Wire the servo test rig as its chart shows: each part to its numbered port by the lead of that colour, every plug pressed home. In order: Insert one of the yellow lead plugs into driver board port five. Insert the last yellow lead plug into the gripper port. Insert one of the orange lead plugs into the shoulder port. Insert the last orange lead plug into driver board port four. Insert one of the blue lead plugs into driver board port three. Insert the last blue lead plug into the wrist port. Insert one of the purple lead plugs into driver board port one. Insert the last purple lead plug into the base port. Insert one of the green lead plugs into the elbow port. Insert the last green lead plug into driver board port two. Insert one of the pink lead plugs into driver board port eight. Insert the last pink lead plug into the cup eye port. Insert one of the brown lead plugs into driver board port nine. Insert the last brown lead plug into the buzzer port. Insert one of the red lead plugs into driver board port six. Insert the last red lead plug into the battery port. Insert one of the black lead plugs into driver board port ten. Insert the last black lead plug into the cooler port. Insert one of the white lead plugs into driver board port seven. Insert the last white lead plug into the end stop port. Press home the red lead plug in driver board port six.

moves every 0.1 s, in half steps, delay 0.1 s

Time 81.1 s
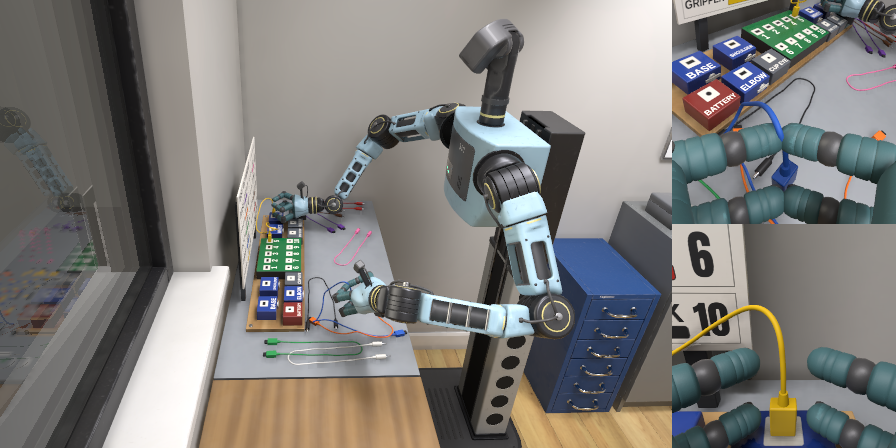C529 R452694629400506496496498600025t519479609i519520609m481521609r481478609e549631654 L516677488453546575575477562000t519505609i519493609m481494604r481506604e618661450

R589474505r500501500 L491488556474470485500t500491494e479498492
R598472505t500501500 L490490557475470483500r500497498e461508499
R594468503 L491492560476470481500e444516506
R585464503 L493494561477470480500m500503498e428522516
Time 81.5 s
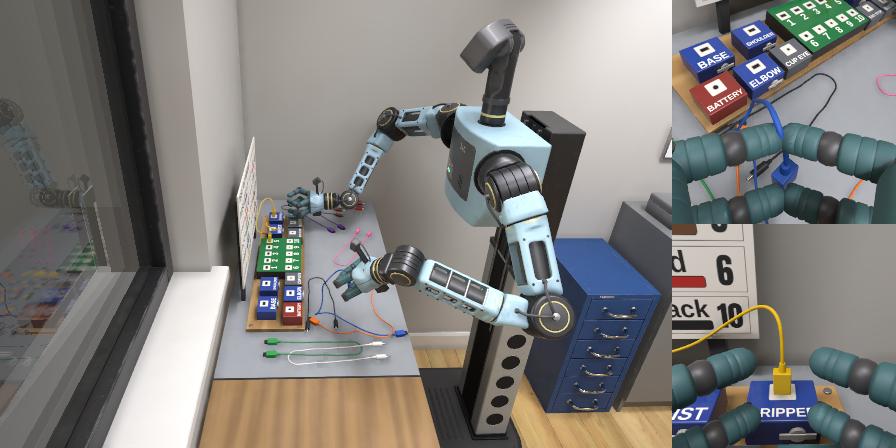C529 R467690629400507496496498600026t519478609i519521609m481521609r481479609e558626663 L514675498446562557560482578000t519505610i519493609m481494604r481506605e616660449

R576462504 L492498563477470480500e414530530
R572464504 L493500565477470478500e405532545
R559470502 L494504568480470477500e400532560
R546474502 L495504571481470475500e394520562
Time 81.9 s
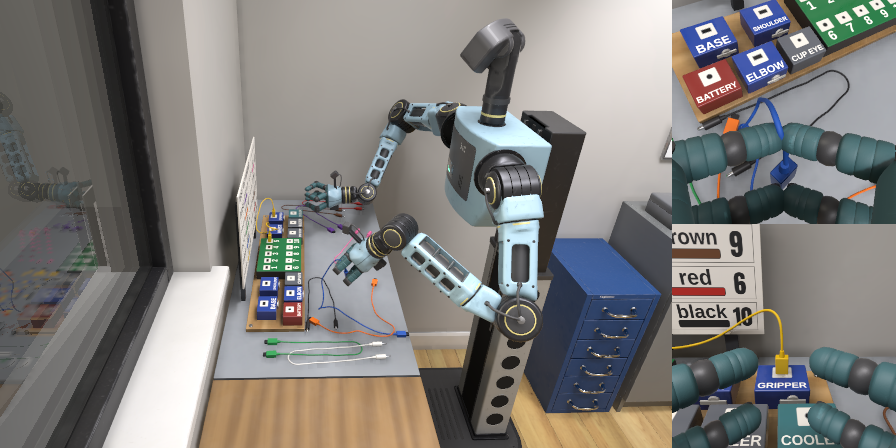C529 R483683630400507496496498600026t519479609i519521609m481521609r481479609e570620671 L512675510447578534541488591000t519504610i519493610m481494604r481506605e597667456

R527484500 L496508572484472472500e389506555
L498512572484472472500e388492548
L501518572487474472500e394484549
L504520571488474470500e403478553
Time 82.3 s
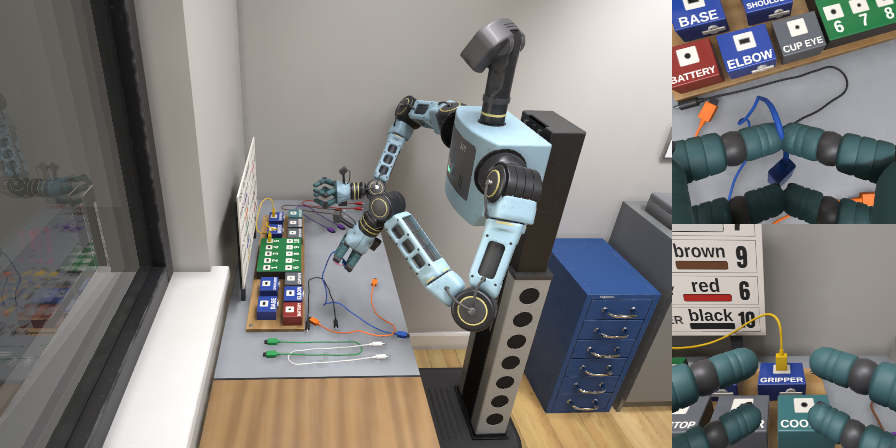C529 R487680631400506496496498600026t519479609i519521609m481521609r481479609e573619672 L511677522455587519524492597000t519504610i519493610m481494604r481506605e582667464

L506522570490474471500e413476556
L507524568492472470500e423474558
L509528564494472471500e434472554
L511532561497472470500e443472553
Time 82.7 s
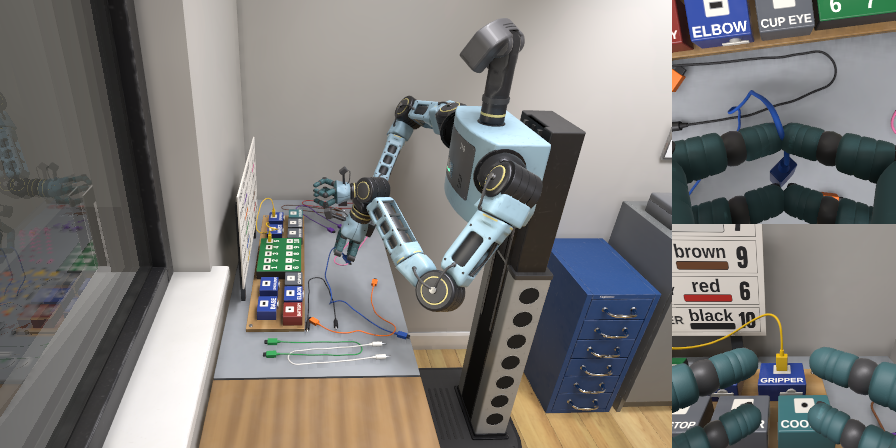C529 R487680631400506496496498600026t519479609i519521609m481521609r481479609e573619672 L512682534469595505506496600000t519504610i519493610m481494604r481506605e566663474

L511536559499474470500e453472546
L513538555500474473500e461474543
L513538551502474481500e472480535
L515538547503472490500e482486529
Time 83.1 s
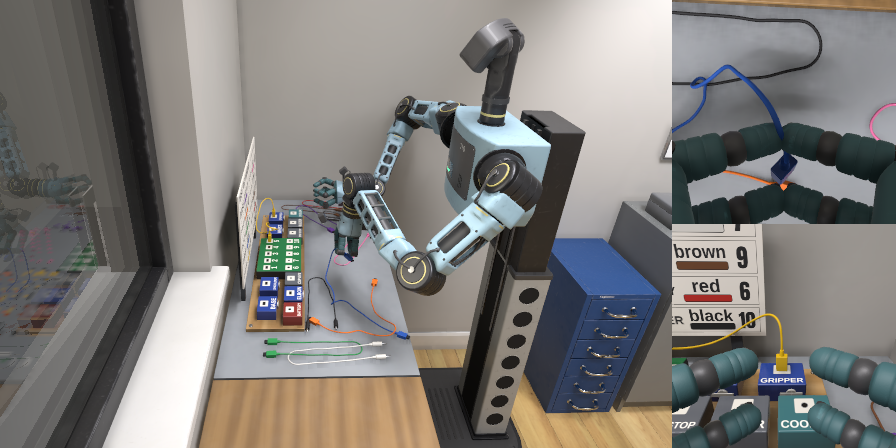C529 R487680631400506496496498600026t519479609i519521609m481521609r481479609e573619672 L514688545487599499488500599000t519504610i519493610m481494604r481506605e556658482

L515538543503472499500e489492523
L517540539502472501500e492494521
L517542535502474501500e493494519
L519544529502474501500e494494517
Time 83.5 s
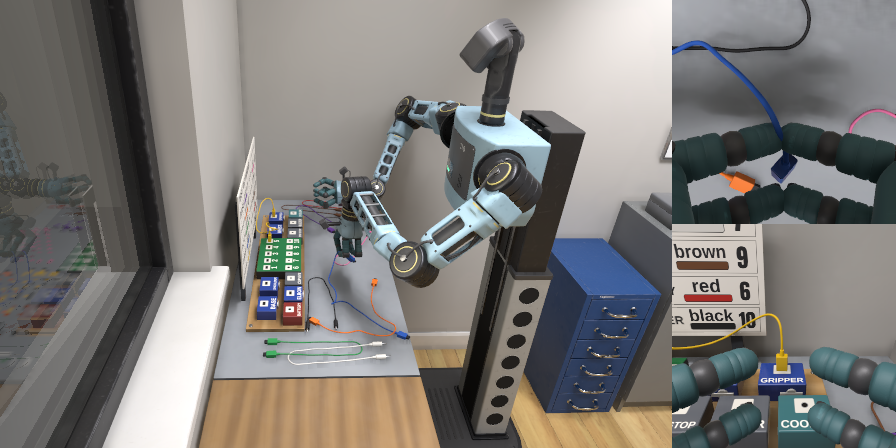C529 R487680631400506496496498600026t519479609i519521609m481521609r481479609e573619672 L516696553491600497471500596000t519504610i519493610m481494604r481506605e554656487

L519544525502472501500e496494513
L519544520502472501500e494496513
L519544516500472500500e495496511
L519544511500474500500e496498509
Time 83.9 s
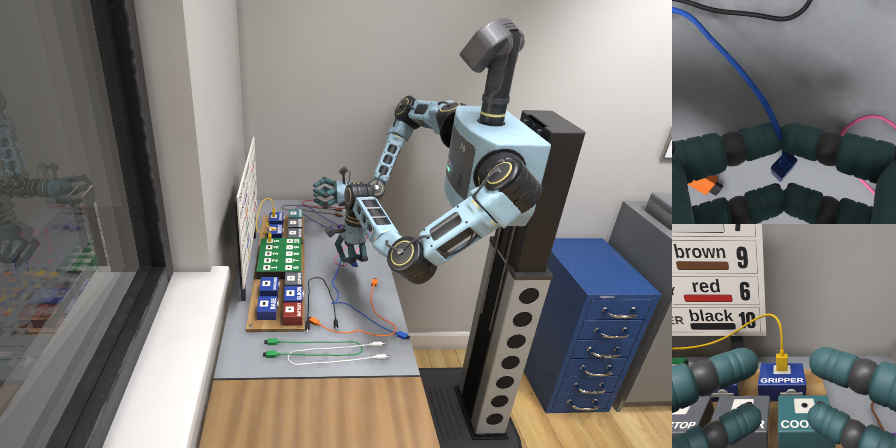C529 R487680631400506496496498600026t519479609i519521609m481521609r481479609e573619672 L519704559492600496455500589000t519504610i519493610m481494604r481506605e553655490

L514540507e499498506
L508536502503492499500e505502504
L503528499m500502499e505504503
L504520497t500494496i500510494m500499501r500500501
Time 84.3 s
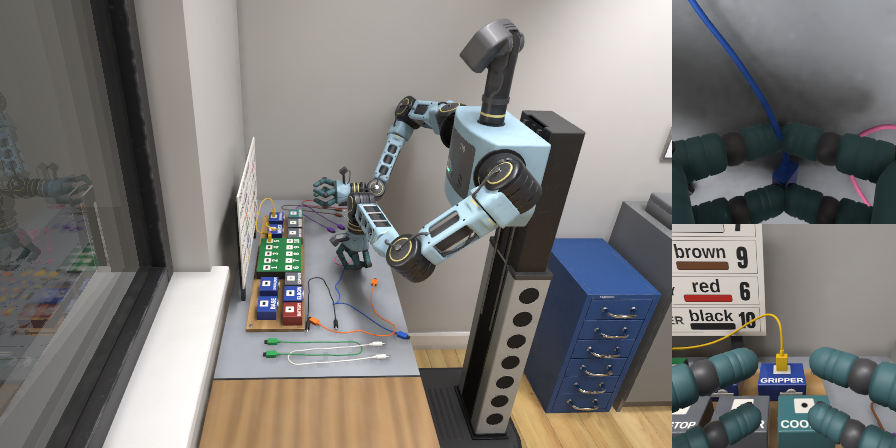C529 R487680631400506496496498600026t519479609i519521609m481521609r481479609e573619672 L521711560492600495445500584000t519504610i519493610m481494604r481506605e552655492

L504514497t500495497i500507496m500497503r500503503
hold
L500504500
L503500499499500502500m500500501r500502502
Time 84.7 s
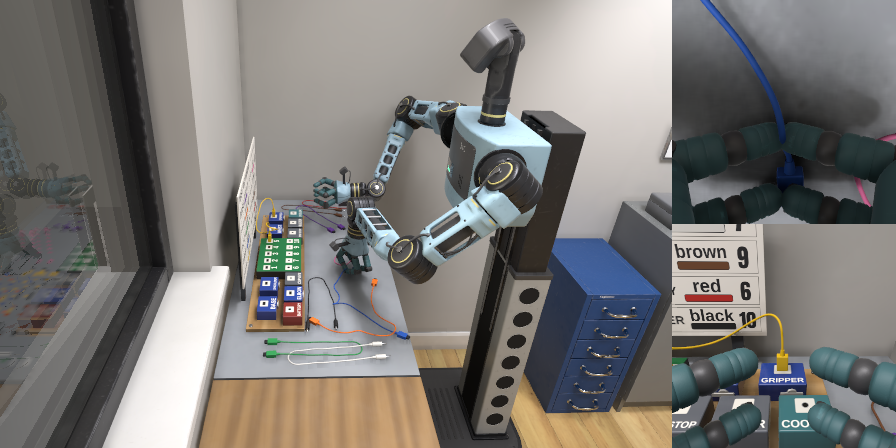C529 R487680631400506496496498600026t519479609i519521609m481521609r481479609e573619672 L521714560493600496445500583000t519504610i519493610m481491606r481506604e553656491

Lr500503503
hold
L501500498
hold
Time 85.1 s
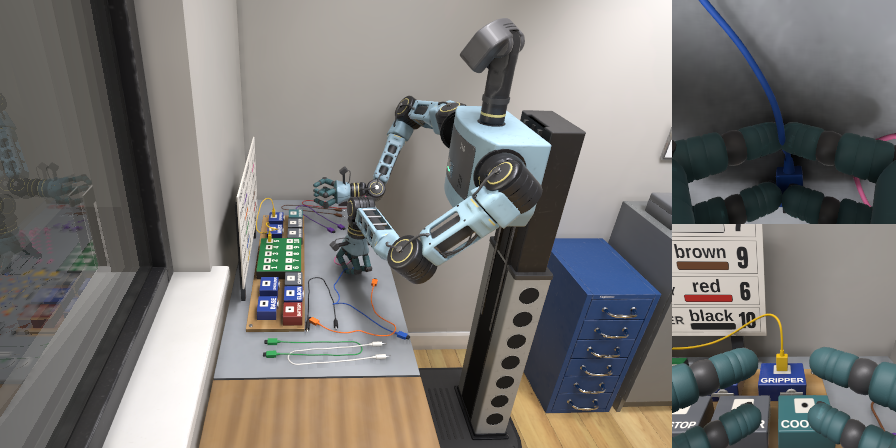C529 R487680631400506496496498600026t519479609i519521609m481521609r481479609e573619672 L521714560492600495445500583000t519504610i519493610m481491607r481507604e553656491

R502498496
hold
hold
hold
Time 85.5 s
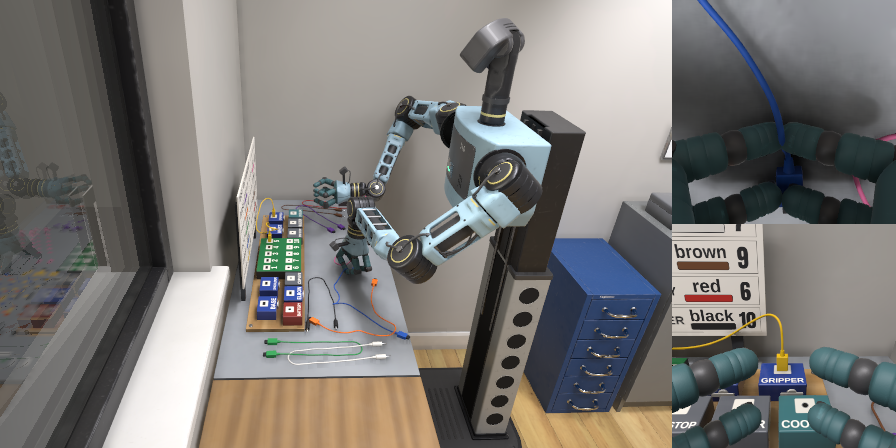C529 R487680630400506496496498600026t519479609i519521609m481521609r481479609e573619672 L521714560492600495445500583000t519504610i519493610m481491607r481507604e553656491

hold
hold
hold
hold
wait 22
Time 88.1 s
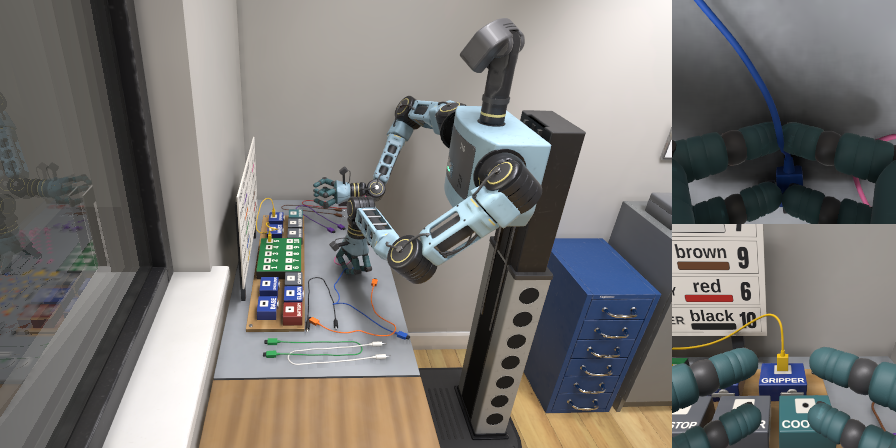C529 R487680630400506496496498600026t519479609i519521609m481521609r481479609e573619672 L521714560492600495445500583000t519504610i519493611m481491607r481507604e553656491

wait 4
Lr500501502
Li500508495m500501499
hold
Li500507496m500499500r500502503
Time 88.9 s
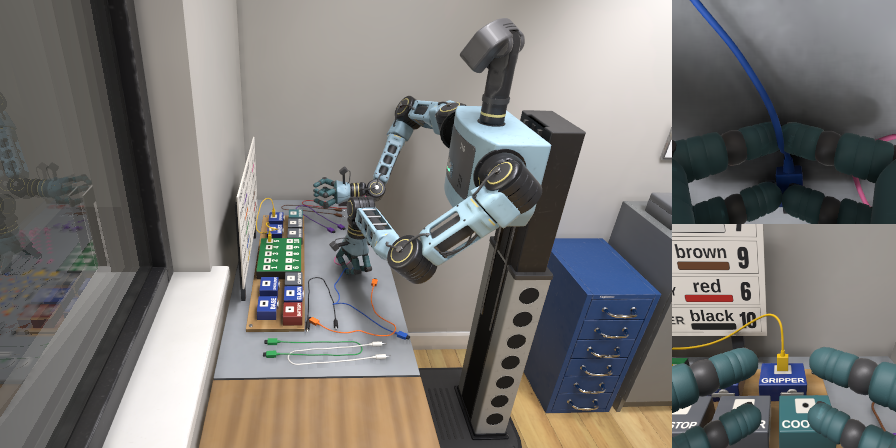C529 R487680630400506496496498600026t519479609i519521609m481521609r481479609e573619672 L521714560492600495445500583000t519504610i519493610m481491606r481507604e553656491

Lt500496497r500503503
Lt500503500i500500499m500495503r500507505
Lt500515502i500487501m500487505r500516507
Lt500519502i500480502m500482506r500521508
Lt500519502i500480502m500485504r500521508
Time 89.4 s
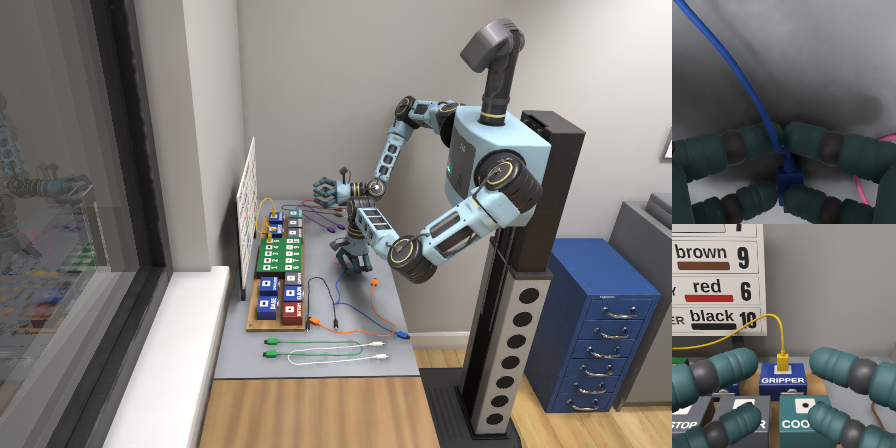C529 R487680630400506496496498600026t519479609i519521609m481521609r481479609e573619672 L521714560492600495445500583002t519509611i519491611m481487609r481509605e553656491

R501500498 Lt500512500i500488500r500521507
Li500495500m500496500r500517506
Lr500504501
Lr500501500
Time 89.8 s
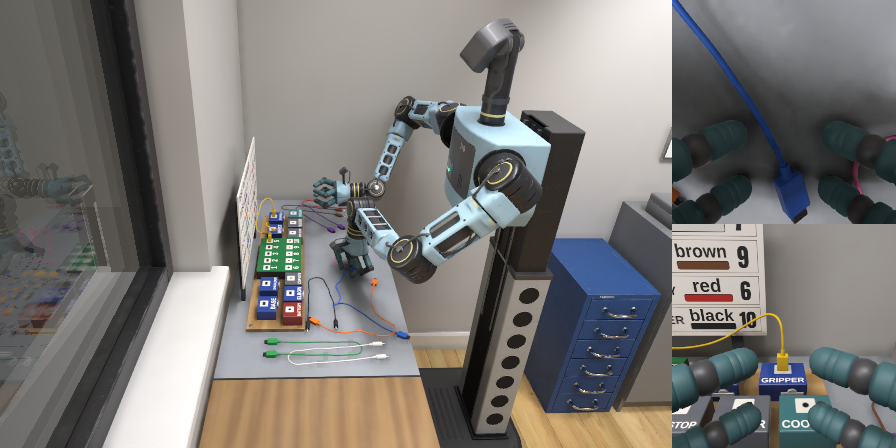C529 R487681630400506496496498600026t519479609i519521609m481521609r481479609e572619672 L521714560493600495445500583039t519528612i519472612m481473612r481529613e553656491

L503498499
L503494499r500500499
L503488499
L501480498
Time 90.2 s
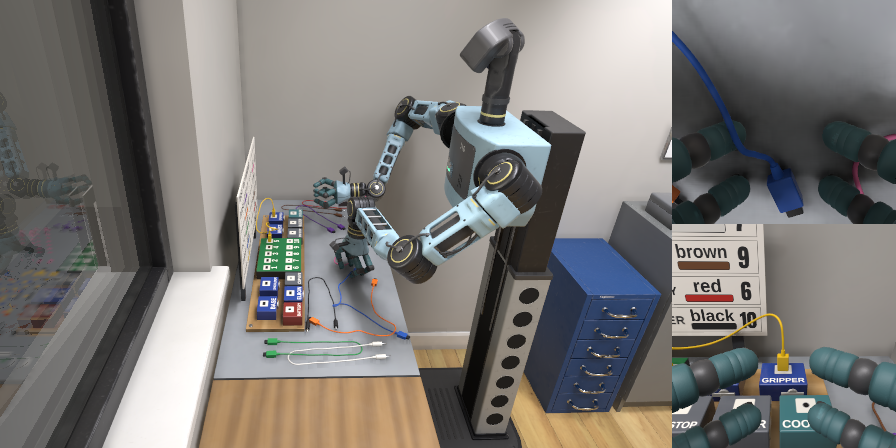C529 R487680630400506496496498600026t519479609i519521609m481521609r481479609e572619672 L521714560492600495445500583040t519528612i519472612m481472612r481529613e553656491

L501468498e486484497
L503460493500496500500e479478488
L513454477507482499500
L526456459512466497500
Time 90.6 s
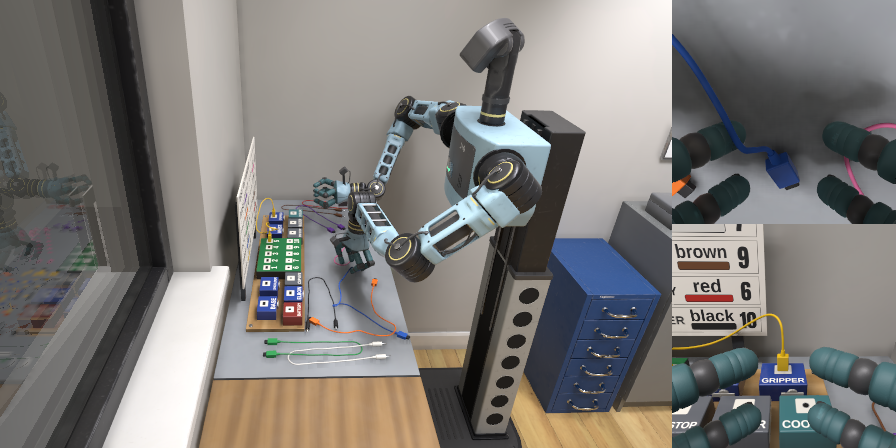C529 R487680630400506496496498600026t519479609i519521609m481521609r481479609e572619672 L522708560492600495444499583040t519528612i519472612m481472612r481528612e551653489

L538466445516452494500
L542482440515444492500
L546494442512440490500e538520436
L545498448508440488500e528508442
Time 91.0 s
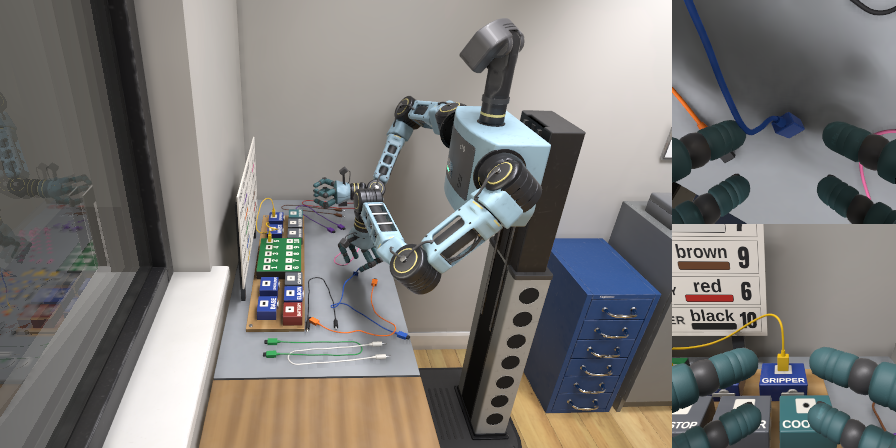C529 R487680630400506496496498600026t519479609i519521609m481521609r481479609e572619672 L527703552494600502425494566040t519528612i519472612m481472612r481528612e554656479

L542502454501440489500e524506456
L540508459495442491500e515502469
L533518469492452494500e507498481
L523524480492466498500e503498490
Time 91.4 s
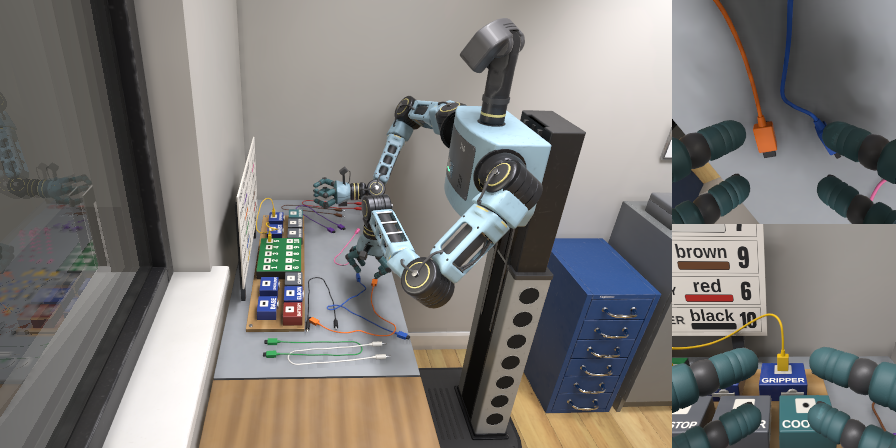C529 R487680630400506496496498600026t519479609i519521609m481521609r481479609e572619672 L534703544499600504406498534040t519528612i519472612m481472612r481528612e559657470

L512518488494482499500
hold
hold
hold
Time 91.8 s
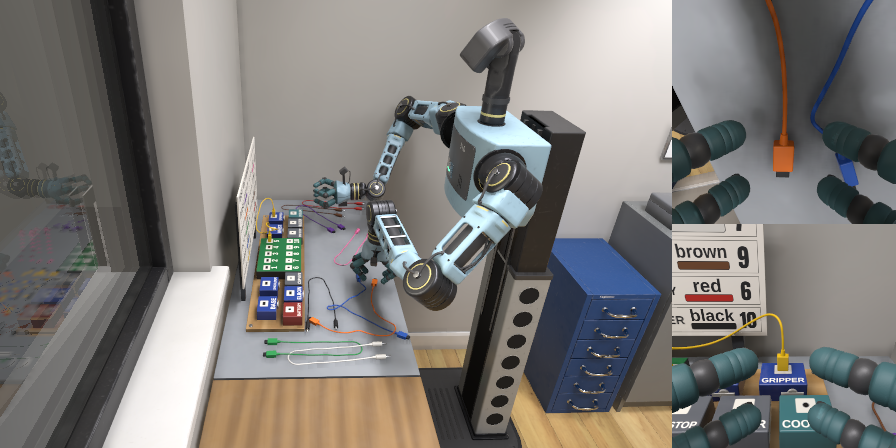C529 R487680630400506496496498600026t519479609i519521609m481521609r481479609e572619672 L537706541499600500402500519040t519528612i519472612m481472612r481528612e560657468

hold
hold
L502500496
hold
L502500496
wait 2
L502522496500502500500t500496497i500504497m500504497r500496497
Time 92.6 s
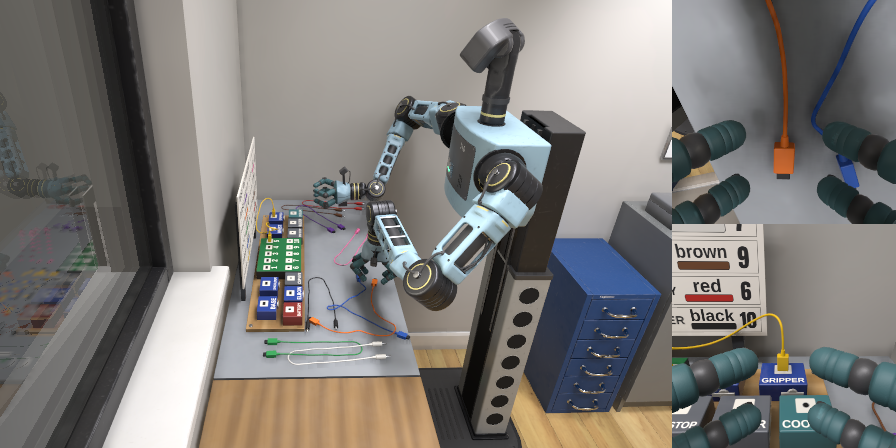C529 R487680630400506496496498600026t519479609i519521609m481521609r481479609e572619672 L537706541500600500402500520040t519528612i519472612m481472612r481528612e560657468

L500542496500504500500t500499499i500502499m500502499r500498499
L500548496t500496498i500506497m500506497r500494497
L501540498502502501500t500497498i500503498m500503498r500497498
L503528499t500497499r500497499
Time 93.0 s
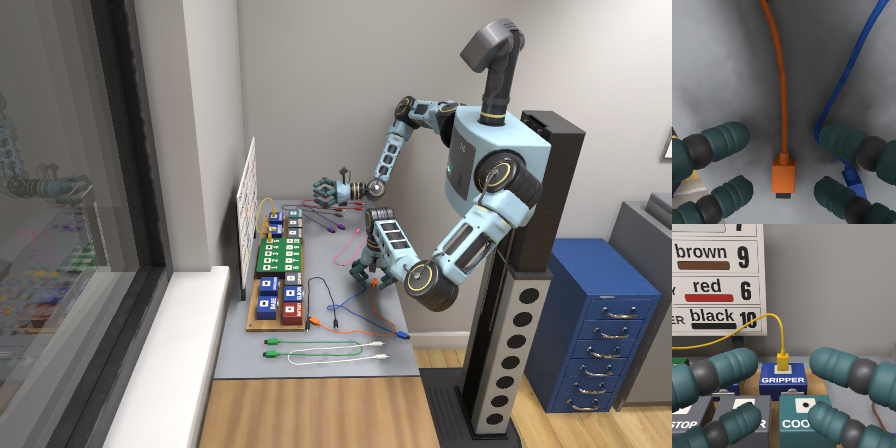C529 R487680630400506496496498600026t519479609i519521609m481521609r481479609e572619672 L537712541500600499402500521035t519526610i519475611m481475611r481525610e561658468

L503520499t500496499i500504499m500504499r500496499
L501512498t500497499i500505498m500505498r500495498
Lt500500501i500503500m500503500r500497500
Lt500498500i500504498m500504498r500496498
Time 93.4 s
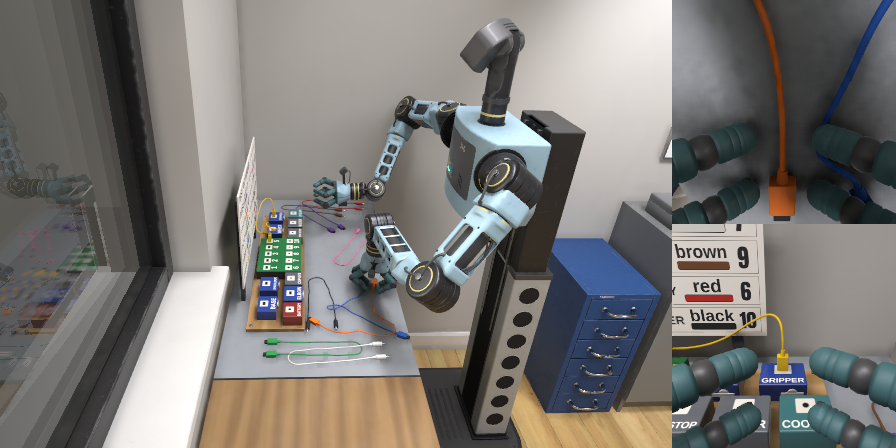C529 R487680630400506496496498600026t519479609i519521609m481521609r481479609e572619672 L536716541499600500402499522026t519521608i519479609m481479609r481520609e561658468

Lt500501501i500500501m500500501r500500501
Lt500498500i500504498m500504498r500496498
Lt500495498i500508496m500508496r500492496
Lt500502502i500504501m500504501r500496501
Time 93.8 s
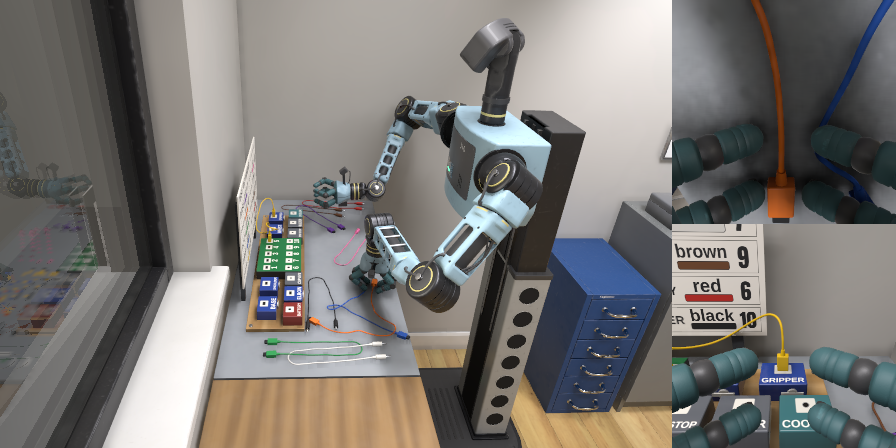C529 R487680630400506496496498600026t519479609i519521609m481521609r481479609e572619672 L536716541499600500402499522023t519521607i519482608m481482608r481518608e561658468

Lt500502502i500503502m500503502r500497502
L506504496i500502503m500497502r500503502
Li500504501m500497501r500503501
Li500504501
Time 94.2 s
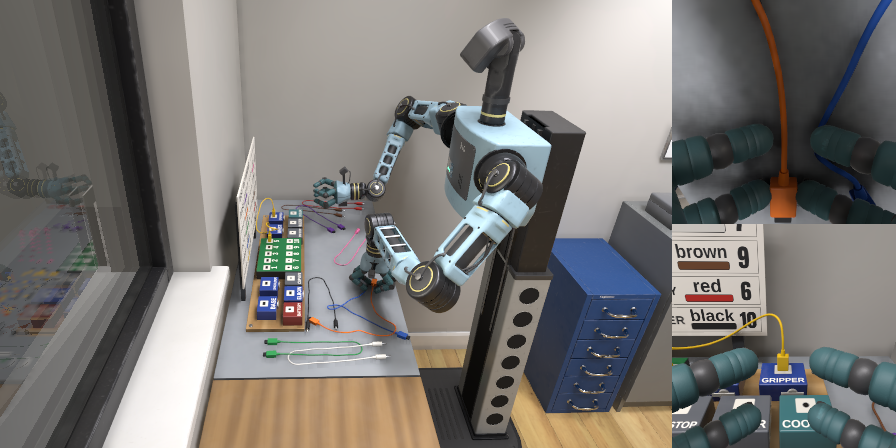C529 R487680630400506496496498600026t519479609i519521609m481521609r481479609e572619672 L537716541499600500402499522018t519521607i519487609m481485609r481515609e562659468

Li500505500
Li500505500
Li500505500
Li500505500
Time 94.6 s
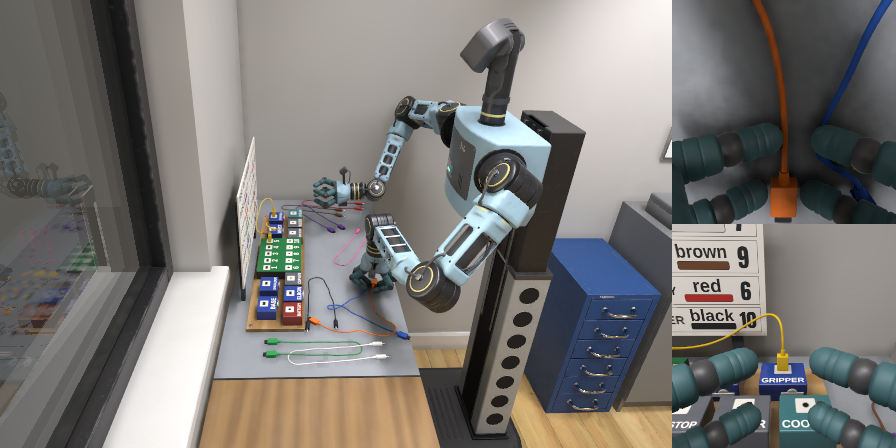C529 R487680630400506496496498600026t519479609i519521609m481521609r481479609e572619672 L537716541499600500402499522013t519521607i519492609m481483609r481517609e562659468

Li500505500
Li500505500
Lt500500501i500501498m500502499r500497499
Lt500498500i500502497m500505498r500494498
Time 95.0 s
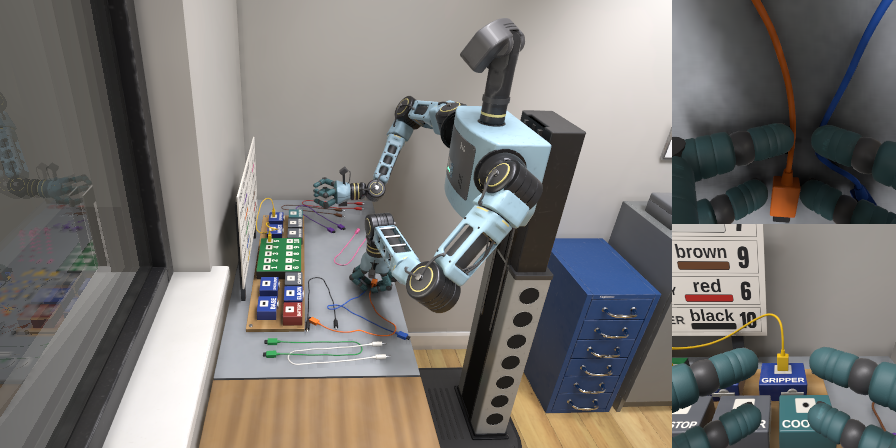C529 R487680630400506496496498600026t519479609i519521609m481521609r481479609e572619672 L537716541499600500402499522007t519521607i519498609m481483609r481517609e562659468

Lt500496499i500503495m500507496r500493496
Li500504497m500506497
Lr500495497
Lt500497499m500505497
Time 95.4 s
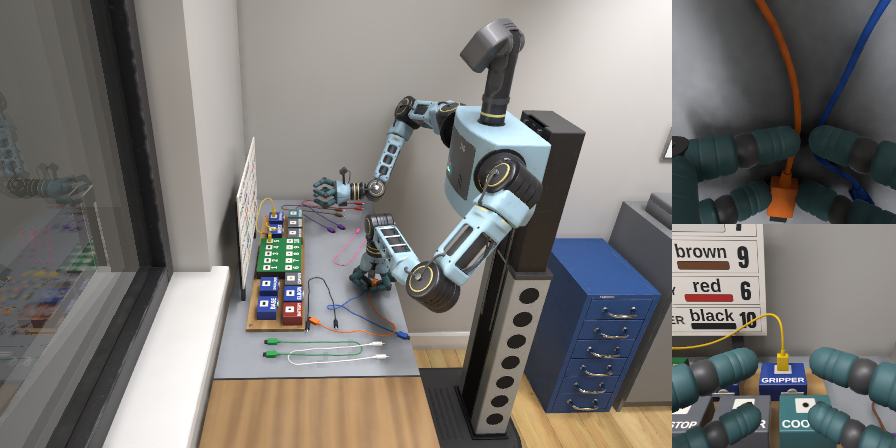C529 R487681630400506496496498600026t519479609i519521609m481521609r481479609e572619672 L536716541499600500402499522003t519520607i519501605m481486608r481514608e562659468

Lm500506498
Li500501500r500494497
Lt500497499
Li500501500m500506497
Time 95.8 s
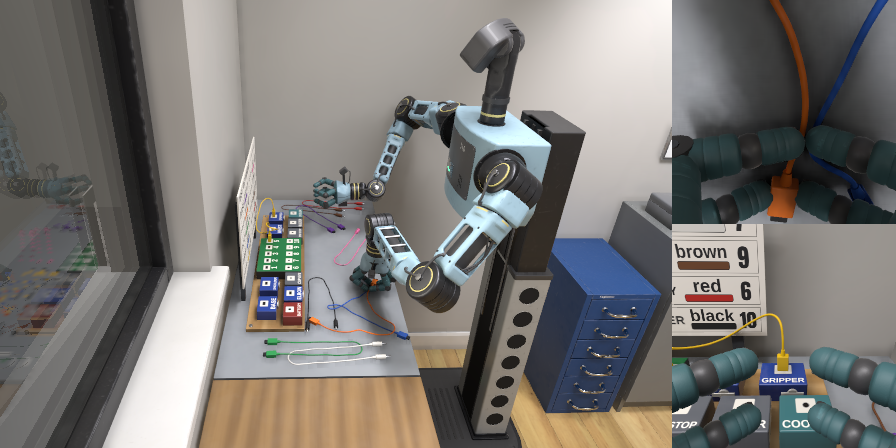C529 R487680630400506496496498600026t519479609i519521609m481521609r481479609e572619672 L537716541499600500402499522000t519518607i519502605m481486608r481514608e562659468

Li500502500
Lr500493497
Lt500498500
Lm500507497
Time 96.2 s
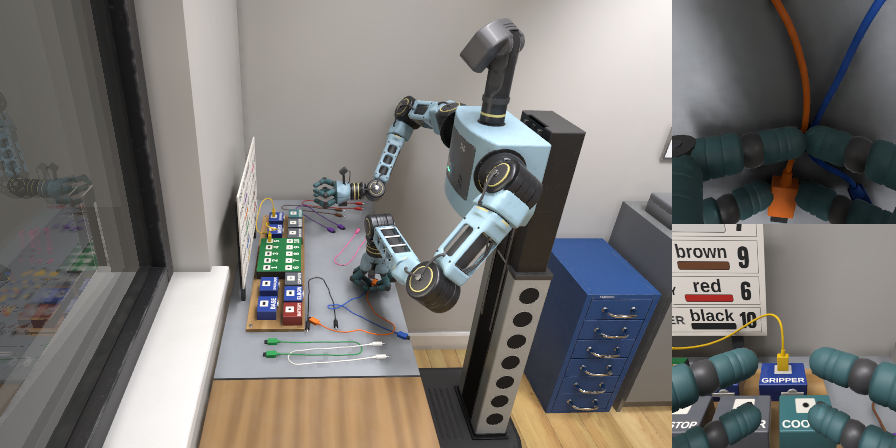C529 R487680630400506496496498600026t519479609i519521609m481521609r481479609e572619672 L537716541499600500402499522000t519517607i519503606m481486608r481514608e562659468

hold
Lt500498500
Li500502499
Lm500507496
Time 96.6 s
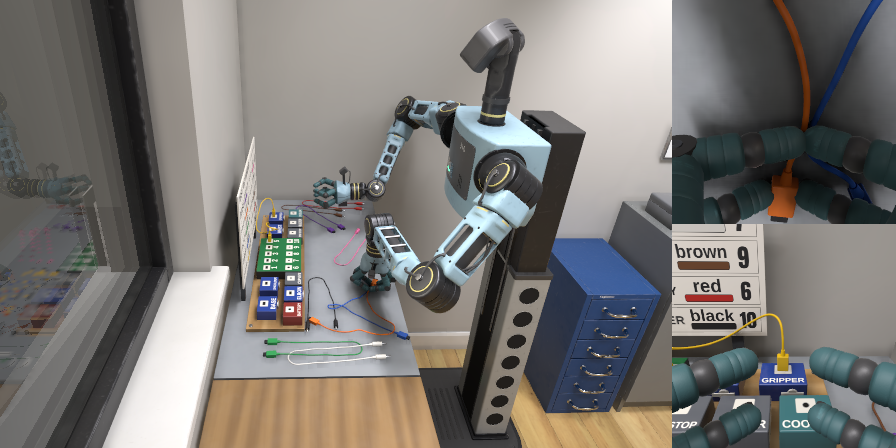C529 R487680630400506496496498600026t519479609i519521609m481521609r481479609e572619672 L537716541499600500402499522000t519516607i519503606m481487609r481514609e562659468

Lt500498500r500492496
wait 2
L504498497
L504488497
L503474499
L501460498t500498499
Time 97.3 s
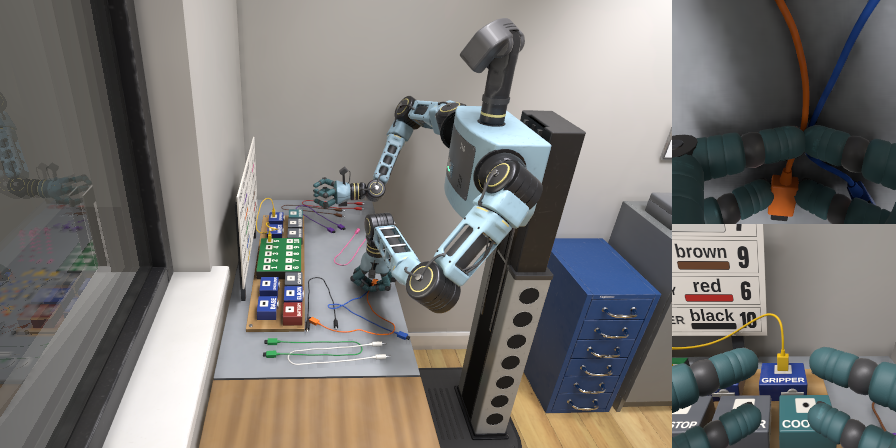C529 R487681630400506496496498600026t519479609i519521609m481521609r481479609e572619672 L537715541500600500402500522000t519516607i519503606m481487609r481514609e562658468

L501456498i500503498m500508496
L501458498
L501468498
hold
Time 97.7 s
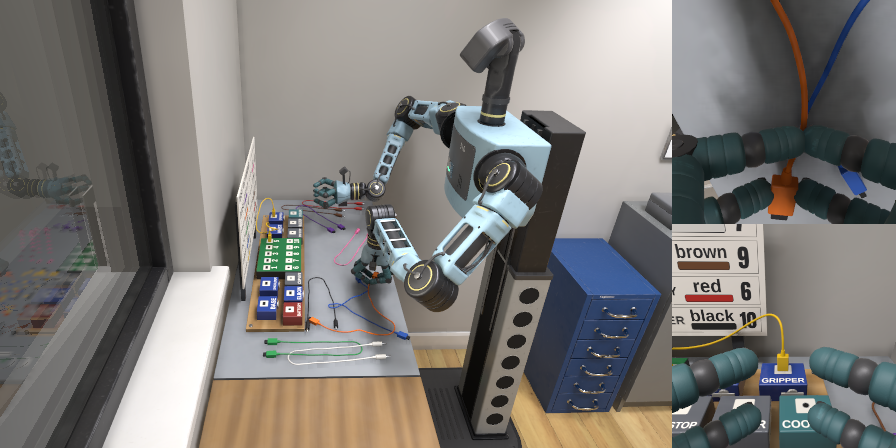C529 R487680630400506496496498600026t519479609i519521609m481521609r481479609e572619672 L537707541499600500402499522000t519516607i519503606m481487609r481514609e560657468

hold
L503498499
hold
hold
L501490498t500494497i500507494m500513491r500486491
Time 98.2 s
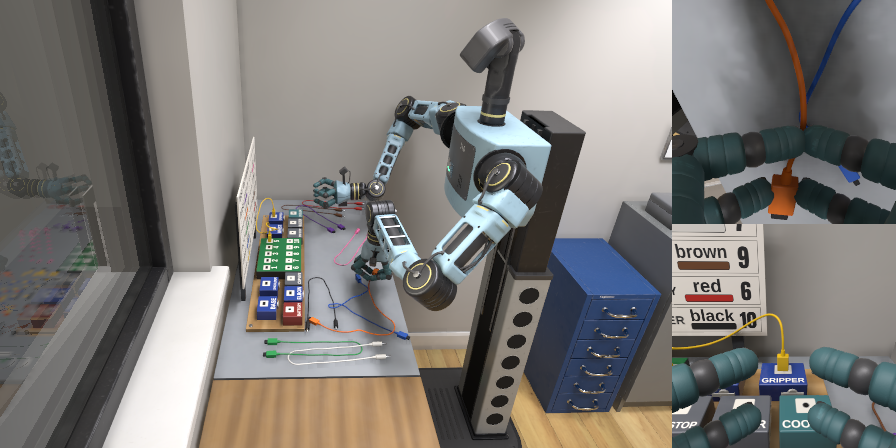C529 R487680630400506496496498600026t519479609i519521609m481521609r481479609e572619672 L537706541500600500402500522000t519516607i519503606m481487609r481514609e559657468

L499478497t500490493i500512488m500519484r500481484
L495454491t500489492i500513486m500520482r500479482e481480493
L491432482m500520482e470464483
L481408471503500504500t500489492i500513486e458440466
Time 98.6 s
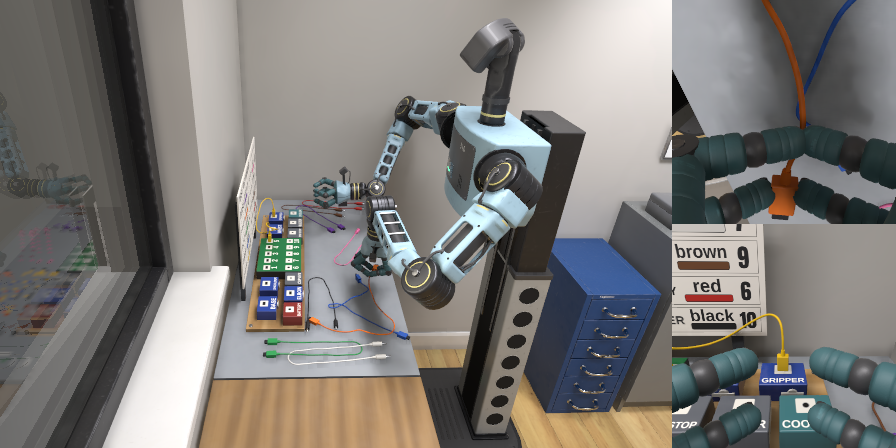C529 R487680630400506496496498600026t519479609i519521609m481521609r481479609e572619672 L536701540499600500402499521000t519515607i519504606m481487609r481513609e558655467

L471390459505500507500m500520482e460426454
L462378450508500511500e467414440
L458372444511500514500e481416438
L454372440512500517500
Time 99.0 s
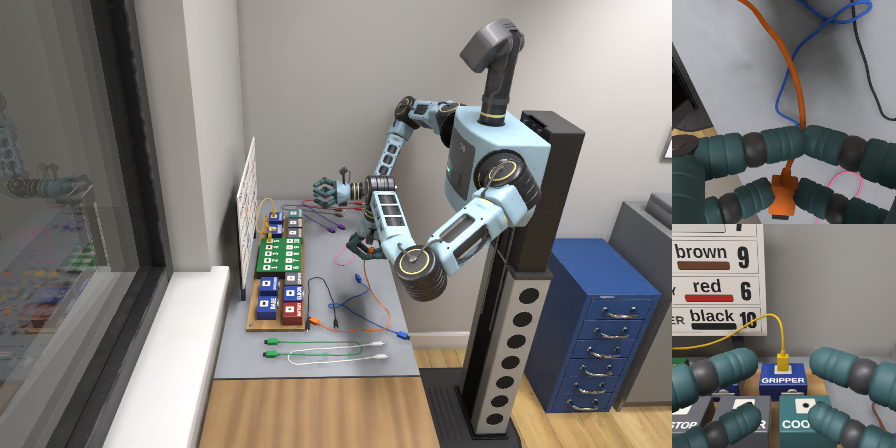C529 R487680630400506496496498600026t519479609i519521609m481521609r481479609e572619672 L530681533494600504402493521000t519515607i519504606m481487609r481513609e552644459

L453372437513500520500
L451370436514500522500
L451366436515500523500
L456372443515500523500
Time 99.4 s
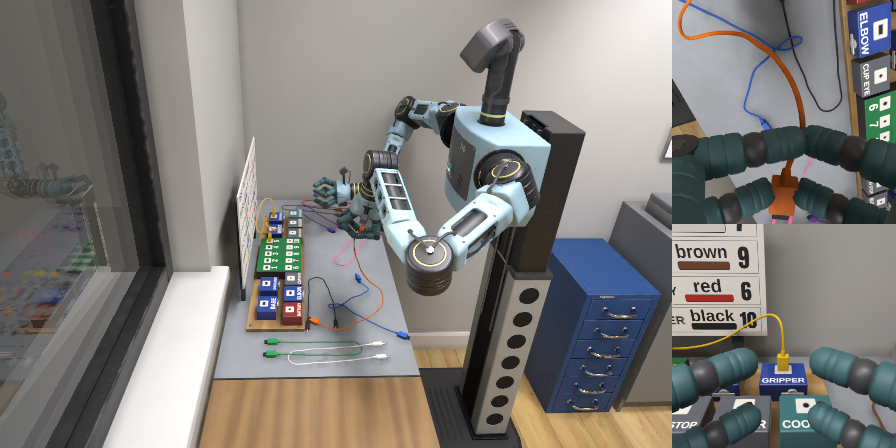C529 R487680630400506496496498600026t519479609i519521609m481521609r481479609e572619672 L521658523482597512404479520000t519515607i519504606m481487609r481513609e553631448

L465388454515500520500
L473402465511500519500
L478408472511500519500
L485410481512500517500
